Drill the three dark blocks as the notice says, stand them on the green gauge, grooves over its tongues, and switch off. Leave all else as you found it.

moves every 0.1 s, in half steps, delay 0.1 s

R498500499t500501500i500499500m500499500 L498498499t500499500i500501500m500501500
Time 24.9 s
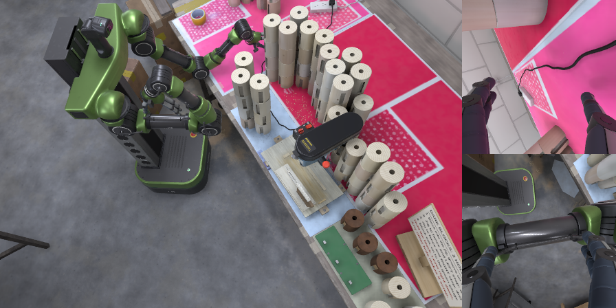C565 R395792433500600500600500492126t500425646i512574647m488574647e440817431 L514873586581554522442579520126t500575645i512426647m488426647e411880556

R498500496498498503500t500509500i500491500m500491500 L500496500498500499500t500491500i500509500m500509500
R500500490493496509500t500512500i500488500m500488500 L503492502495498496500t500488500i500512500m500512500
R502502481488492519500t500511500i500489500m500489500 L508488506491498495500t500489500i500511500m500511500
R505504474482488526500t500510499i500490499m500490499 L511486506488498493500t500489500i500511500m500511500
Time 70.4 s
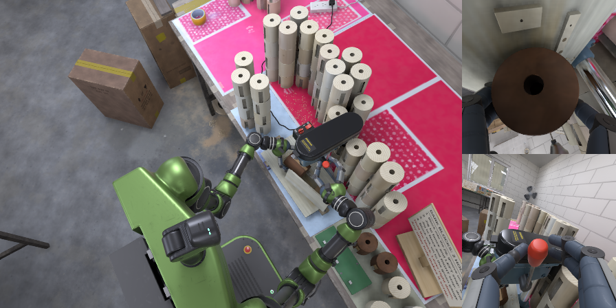C565 R556798368491500600589455508030t500476646i512523647m488522647e521834263 L534878401562561451578458546074t500545645i512452646m488455646e444842345

hold
hold
hold
hold
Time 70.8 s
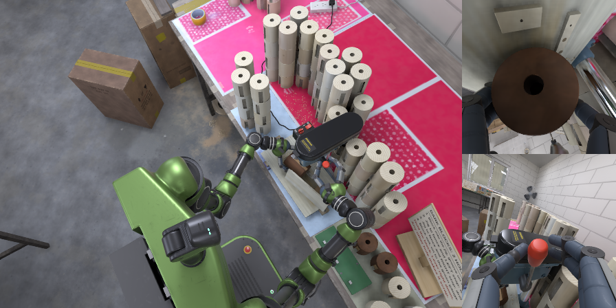C565 R556798368491500600589455508030t500476646i512523647m488522647e521834263 L534878401562561451578458546074t500545645i512452646m488455646e444842345

hold
hold
hold
hold
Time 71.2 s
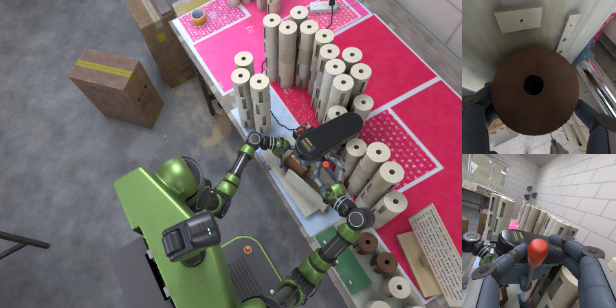C565 R556798368491500600589455508030t500476646i512523647m488522647e521834263 L534878401562561451578458546074t500545645i512452646m488455646e444842345

hold
hold
hold
hold
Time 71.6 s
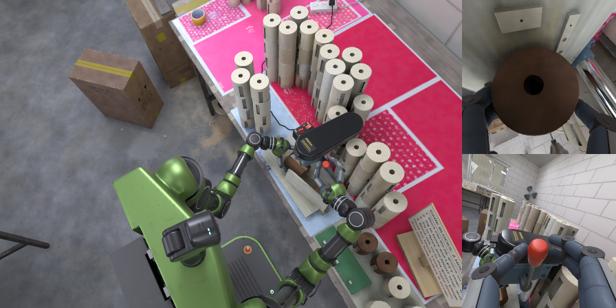C565 R556798368491500600589455508030t500476646i512523647m488522647e521834263 L534878401562561451578458546074t500545645i512452646m488455646e444842345

hold
hold
hold
hold
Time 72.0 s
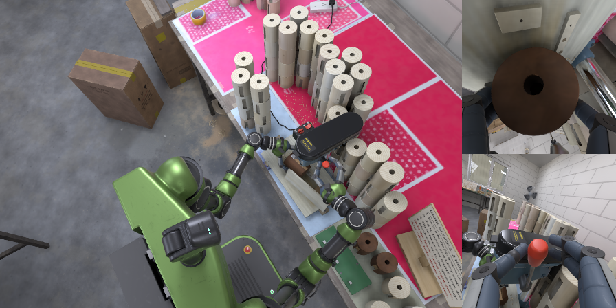C565 R556798368491500600589455508030t500476646i512523647m488522647e521834263 L534878401562561451578458546074t500545645i512452646m488455646e444842345

hold
hold
hold
hold
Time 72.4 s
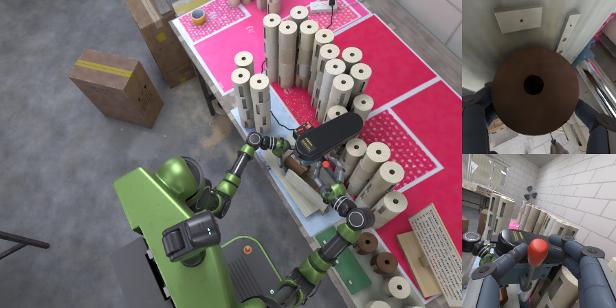C565 R556798368491500600589455508030t500476646i512523647m488522647e521834263 L534878401562561451578458546074t500545645i512452646m488455646e444842345

hold
hold
hold
hold
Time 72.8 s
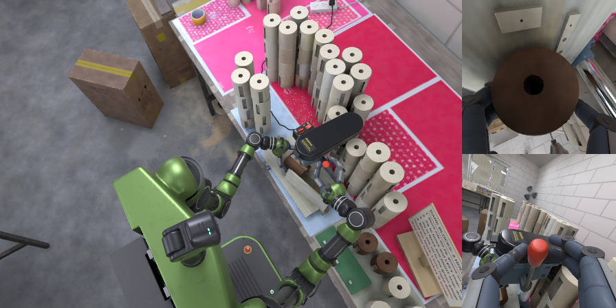C565 R556798368491500600589455508030t500476646i512523647m488522647e521834263 L534878401562561451578458546074t500545645i512452646m488455646e444842345

hold
hold
hold
hold
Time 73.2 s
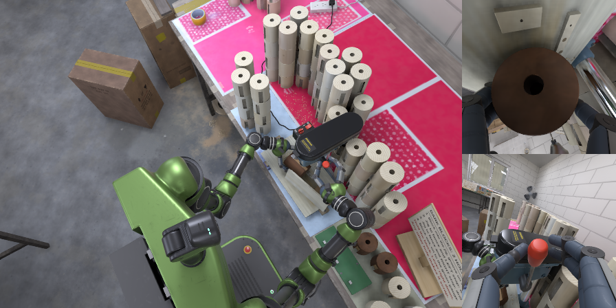C565 R556798368491500600589455508030t500476646i512523647m488522647e521834263 L534878401562561451578458546074t500545645i512452646m488455646e444842345

hold
hold
hold
hold
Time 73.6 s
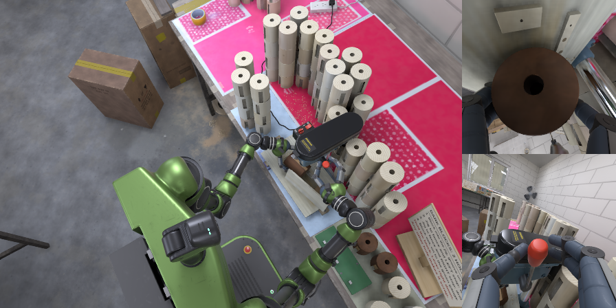C565 R556798368491500600589455508030t500476646i512523647m488522647e521834263 L534878401562561451578458546074t500545645i512452646m488455646e444842345

hold
hold
hold
hold
